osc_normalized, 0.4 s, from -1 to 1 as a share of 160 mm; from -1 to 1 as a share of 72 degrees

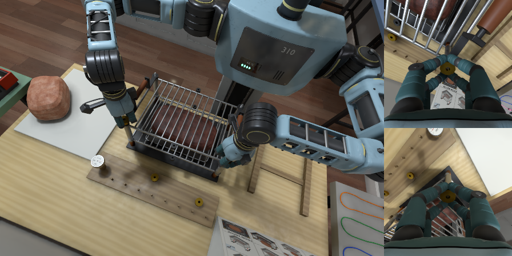R 387 -352 204, 0 0 -100, -61 -80 0, 0, tips 19 -6 130, 19 7 130, -19 6 129, -19 -5 130. L 387 -2 204, 0 0 -100, -51 86 0, 0, tips 19 5 130, 19 -8 130, -19 -7 130, -19 6 130. Base. Camera 638 -108 744, -50 -5 -87, -33 93 13

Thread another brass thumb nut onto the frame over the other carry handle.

[0.001, -0.002, 0.017, 0.001, 0.001, 0.640, 0.61, -0.004, -0.103, 0.019, 0.000, 0.124, 0.023, 0.000, 0.117, 0.025, 0.000, -0.127, 0.025, -0.005, -0.003, 0.021, 0.002, 0.000, 0.625, 0.61, 0.003, 0.101, 0.016, 0.000, -0.101, 0.025, 0.000, -0.108, 0.025, 0.000, 0.119, 0.025, 0.000, 0.000, 0.000]
